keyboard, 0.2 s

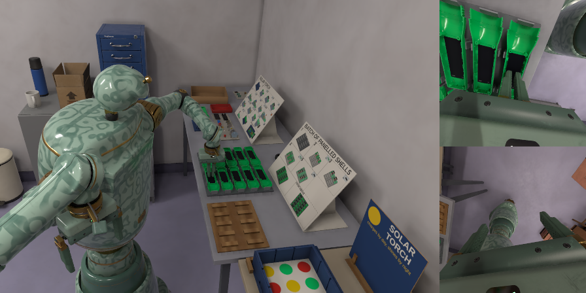R -246 578 502, 2 100 0, -64 1 -77, 110. L 7 845 1189, 0 100 1, -98 1 -19, 7. Base. Camera 895, 3 51 86, 100 -6 0

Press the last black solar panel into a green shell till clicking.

L> a1 f5 s1 x7
